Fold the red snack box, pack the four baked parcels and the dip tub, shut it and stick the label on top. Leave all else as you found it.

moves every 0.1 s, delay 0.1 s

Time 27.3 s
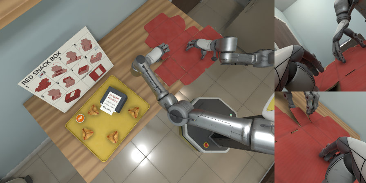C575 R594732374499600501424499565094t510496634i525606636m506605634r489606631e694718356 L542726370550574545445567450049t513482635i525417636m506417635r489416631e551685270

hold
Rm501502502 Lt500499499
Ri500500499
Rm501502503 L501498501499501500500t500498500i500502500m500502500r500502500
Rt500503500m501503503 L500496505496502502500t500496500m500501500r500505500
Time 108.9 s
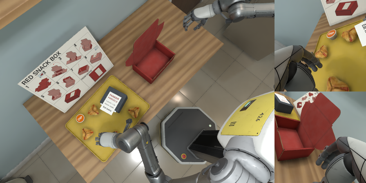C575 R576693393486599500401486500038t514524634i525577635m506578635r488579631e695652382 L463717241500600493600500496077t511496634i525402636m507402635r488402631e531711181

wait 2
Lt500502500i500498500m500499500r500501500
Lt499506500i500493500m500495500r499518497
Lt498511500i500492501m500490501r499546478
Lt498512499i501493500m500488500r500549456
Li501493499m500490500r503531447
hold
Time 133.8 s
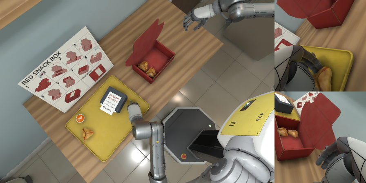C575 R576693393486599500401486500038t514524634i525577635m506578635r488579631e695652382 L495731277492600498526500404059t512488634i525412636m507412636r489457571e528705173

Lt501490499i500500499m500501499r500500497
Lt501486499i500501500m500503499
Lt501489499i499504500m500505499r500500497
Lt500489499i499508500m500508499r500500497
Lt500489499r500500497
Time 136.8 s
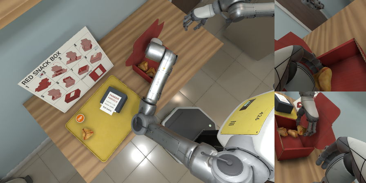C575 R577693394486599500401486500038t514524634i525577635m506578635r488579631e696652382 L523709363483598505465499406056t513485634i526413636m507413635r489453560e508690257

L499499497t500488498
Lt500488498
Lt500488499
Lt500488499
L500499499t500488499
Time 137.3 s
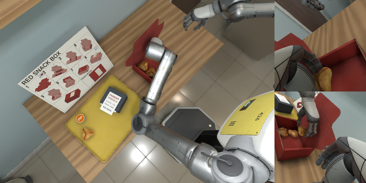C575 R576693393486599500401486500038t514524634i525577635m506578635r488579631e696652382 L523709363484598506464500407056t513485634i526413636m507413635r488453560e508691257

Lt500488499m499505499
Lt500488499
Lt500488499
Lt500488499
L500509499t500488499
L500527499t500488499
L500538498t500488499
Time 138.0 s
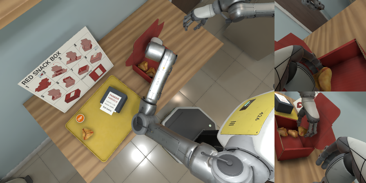C575 R577693393486599500401486500038t514524634i525577635m506578635r488579631e696652382 L523710364484598506464500407056t513485634i526413636m507413635r489453560e508691257

L500538498t500489499
L500532498t500489499
L501528498t500488499
L501520498t500494500i500503500m500503500
Lt500499500i500501500m500501500
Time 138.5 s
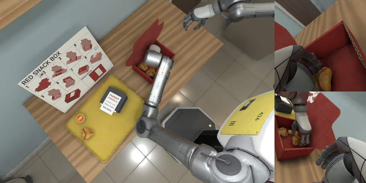C575 R576693393486599500401486500038t514524634i525577635m506578635r488579631e696652382 L523728363484598506464500407056t513485634i526413636m507413635r488453560e513697253

L500501499t500501500i500499500m500499500
hold
Lt500500499i500498500m500499500
Lt500501500m500498500
Lt500502500i500496500m500497500
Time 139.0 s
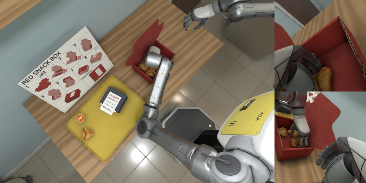C575 R576693393486599500401486500038t514524634i525577635m506578635r488579631e696652382 L523731363484598507464500407060t512488634i526412636m507411635r489453560e513698252

Lt500503500i500496500
Lt500501500i500496500m500499500
Li500497500
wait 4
L500498498i500501500
hold
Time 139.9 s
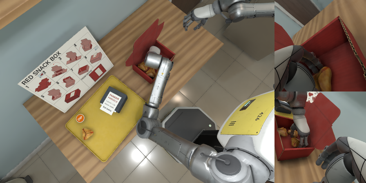C575 R576693393486599500401486500038t514524634i525577635m506578635r488579631e696652382 L523731363484598507464500407066t512490634i526407636m507409635r489453560e513698252

Lr500501503
Li500501500r500501506
hold
L500496499r501501506
L500478499r501502505
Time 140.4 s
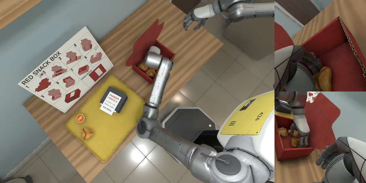C575 R576693393486599500401486500038t514524634i525577635m506578635r488579631e696652382 L523730363484598507464500407065t512490634i526408636m507409635r489454566e513698252

L499459498
L496450493500497500500r500501502
L492454486500494499500t500502500i500498500m500498500
L484468474500488499500t499505500i500495500m500494500
L478483465501483499500t499506500i500494500m500494500
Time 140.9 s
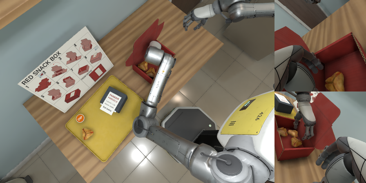C575 R577693393486599500401486500038t514524634i525577635m506578635r488579631e696652382 L521713361484598507468501405066t512490634i526408636m507408635r489457571e508693253

L475493459501481498500
L474496459501481498500e502514469
L474497459500480499500
L474497459500480499500
L473497459501480499500
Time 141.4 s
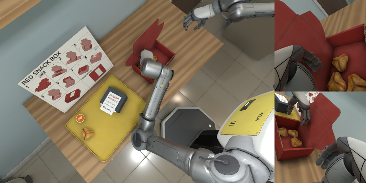C575 R576693393486599500401486500038t514524634i525577635m506578635r488579631e696652382 L509708342485599504499504400077t511496634i526402636m507403635r489457571e508699238

L472497460501480499500
L472498461501480498500
L471498461500480498500
L470499462500480499500
L470499462500480499500
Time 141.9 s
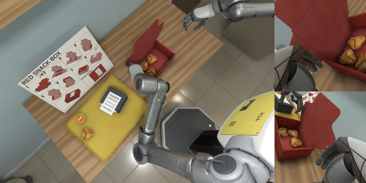C575 R576693393486599500401486500038t514524634i525577635m506578635r488579631e696652382 L495706323488599502534506406078t511496634i526402636m507403635r489457571e509704224

L469499462501480499500
L468499463501480499500
L468500464501481499500
L468500463500480499500
L468500463500480499500
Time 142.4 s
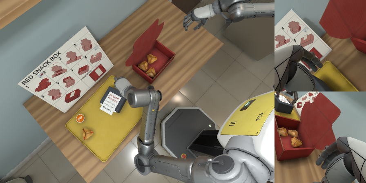C575 R576693393486599500401486500038t514524634i525577635m506578635r488579631e696652382 L479706304490600500564506424078t511496634i526402636m507403635r489457571e511706213

L468500463501480499500
L468500464501480499500
L468500464501480499500
L468500464501481499500
L468500463500481499500
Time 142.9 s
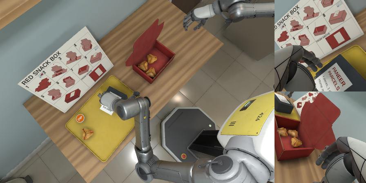C575 R576693393486599500401486500038t514524634i525577635m506578635r488579631e696652382 L463706286494600499587505451078t511496634i526402636m507403635r489457571e513706206

L468500463500480499500
L468499464501480499500
L468499464501480499500e495495494
L468500463501480499500e493494495
L468500463501480499500e493494497
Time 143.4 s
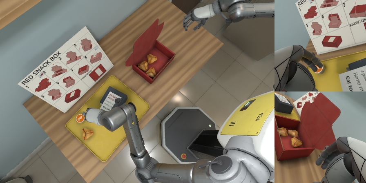C575 R576693393486599500401486500038t514524634i525577635m506578635r488579631e696652382 L446706268497600500598503483078t511496634i526402636m507403635r489457571e512705202

L469500464501480499500e492494499
L469502465500480499500
L471509467500482499500
L479523476500487500500
L489533486500493500500
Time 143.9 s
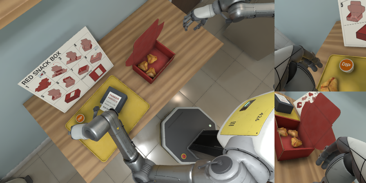C575 R576693393486599500401486500038t514524634i525577635m506578635r488579631e696652382 L430707251500600501598500517078t511496634i526402636m507403635r489457571e508702201

L497526494500497501500
L500510498500499501500
L501501499
hold
hold
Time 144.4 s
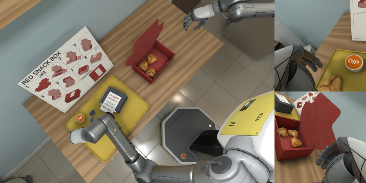C575 R576693393486599500401486500038t514524634i525577635m506578635r488579631e696652382 L427717247500600502597500524078t511496634i526402636m507402635r489457571e512705200

hold
L501508499
L501517499
L501522500
L500522500
L500521499e506503497
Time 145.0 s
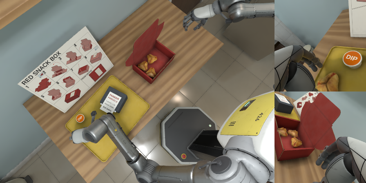C575 R576693393486599500401486500038t514524634i525577635m506578635r488579631e696652382 L427723247500600501597500524078t511496634i526402636m507402635r489457571e514706199

L501520499
L501512499
hold
hold
Lt500498500m500502500
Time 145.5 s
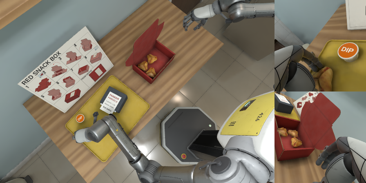C575 R576693393486599500401486500038t514524634i525577635m506578635r488579631e696652382 L427731247500600501597500524078t511496634i526402636m507403635r489457571e516708198

Lt501495500i500504500m500505500
Lt501492500i500507500m500508500
Lt502490500i500510500m500510500
Lt502489500i500511500m500511500
Lt500501500i500511500m500503500
Lt500498500i500499500m500501500
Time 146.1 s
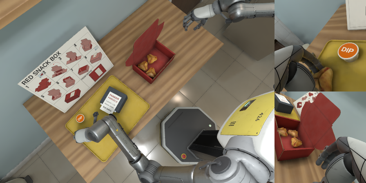C575 R576693393486599500401486500038t514524634i525577635m506578635r488579631e696652382 L427731247499600502597500524060t512488634i526413636m507412636r489457571e516708198

Lt500492499i500499499m500501499r500500499
Lt501486499i499500499m500503499r500500497
Lt501487500i499504500m500505499
Lt501488500i499507500m500508499r500500497
Lt500489499i500508500m500509499r500500497
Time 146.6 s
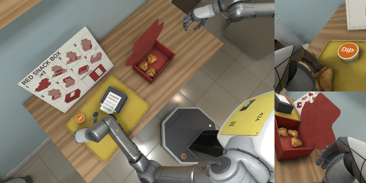C575 R576693393486599500401486500038t514524634i525577635m506578635r488579631e696652382 L427731247500600502597500524058t513486634i525412635m507411635r489457568e516708198

Lt500489499r500500497
Lt500489499m500507499r500500497
L501500499t500488499i499505500r500499497
Lt500488499r500499497
Lt500488499
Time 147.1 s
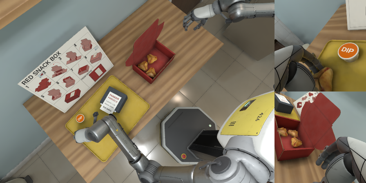C575 R576693393486599500401486500038t514524634i525577635m506578635r488579631e696652382 L427731247500600502597500524057t513486634i526413636m507413635r489456563e516708198

L501495499t500488499i500505499r500499498
L501486499t500488499
L500473499t500488499r500499499
L500461500t500488499r500498499
L503455503500502500500t500488499
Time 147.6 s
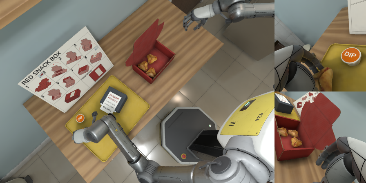C575 R576693393486599500401486500038t514524634i525577635m506578635r488579631e696652382 L427723247499600502597500524057t513486634i526414635m507413635r489454561e515707198

L509456508500505500500t500488499
L518466516500509500500t500488499e490493504
L528481526500514499500t500488499e498499503
L534493532500518499500t500488499e504504503
L537498534500520499500t500488499
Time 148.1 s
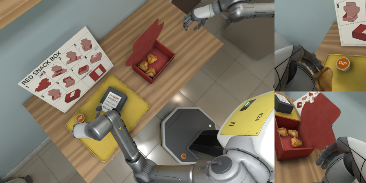C575 R576693393486599500401486500038t514524634i525577635m506578635r488579631e696652382 L435707256499600502600500509057t513486634i526414635m507413635r489453560e510703200

L537500534500520499500t500488499
L537501534500519499500t500488499
L537501534501519499500t500488499
L536501534501520499500t500488499
L536500534501520499500t500488499
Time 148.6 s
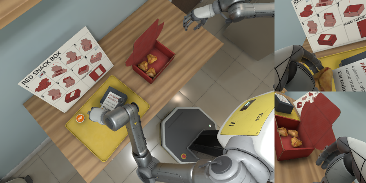C575 R576693393486599500401486500038t514524634i525577635m506578635r488579631e696652382 L454707273500600501597500475057t513486634i526414635m507413635r489453560e514707203

L537500534501520499500t500488499e502502509
L537500534501519499500t500488499e501501510
L537501534501520499500t500488499
L536501535501520499500t500488499
L536500535501520499500t500488499
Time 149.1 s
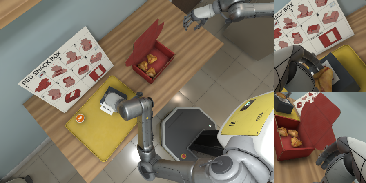C575 R576693393486599500401486500038t514524634i525577635m506578635r488579631e696652382 L473708291501600501582500443057t513486634i526414635m507413635r489453560e515708207

L537500534501519499500t500488499
L537500534501519499500t500488499
L536500534501520499500t500488499
L536500534501520499500t500488499
L536500534501519499500t500488499
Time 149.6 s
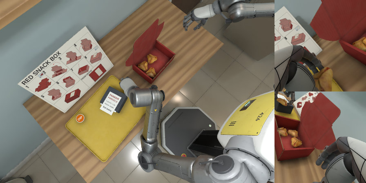C575 R576693393486599500401486500038t514524634i525577635m506578635r488579631e696652382 L491708309502600501558500418057t513486634i526414635m507413635r489453560e516709216

L537500534501519500500t500488499
L537500534501520500500t501488499
L537500534501520499500t501488499
L536500534501520499500t501488499
L536500534501519499500t501488499
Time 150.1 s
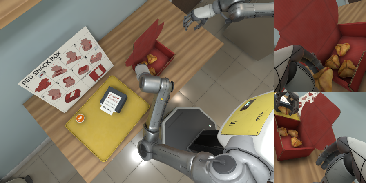C575 R576693393486599500401486500038t514524634i525577635m506578635r488579631e696652382 L510708327502600500527500404057t513486634i526414635m507413635r489453560e515707228

L536499534501519499500t501488499
L537500534501519499500t501488499
L536500533501519499500t501488499
L536500533501520499500t501488499
L529499526501516499500t501488499
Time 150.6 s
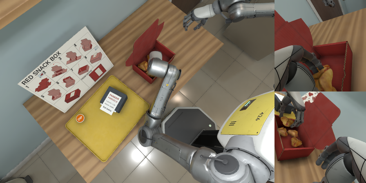C575 R577693393486599500401486500038t514524634i525577635m506578635r488579631e696652382 L528709345503600499493499400057t513486634i526414635m507413635r489453560e515703244

L515499513t501488499
L504499503t501488499
Lt501488499
Lt501488499
L500510499t501488499
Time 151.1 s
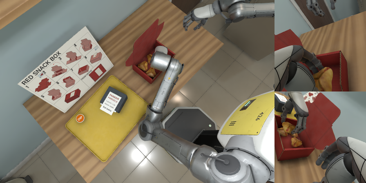C575 R576693393486599500401486500038t514524634i525577635m506578635r488579631e695652382 L534709350504600499483500402057t513486634i526414635m507413635r489453560e516701250

L501528499t501488499
L501539498t501488499
L500537498t501488499
L500532498t501488499
L500528498t501488499
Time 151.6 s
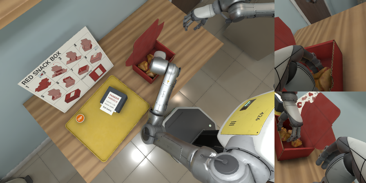C575 R576693393486599500401486500038t514524634i525577635m506578635r488579631e696652382 L534724350504600499483500402057t513486634i526414635m507413635r489453560e519705246

L500520499t500494499i500502500m500503499
L500510499t500501500i500501500m500501500
Li500499500m500499500
Li500499500
Lt500499500i500499500m500499500
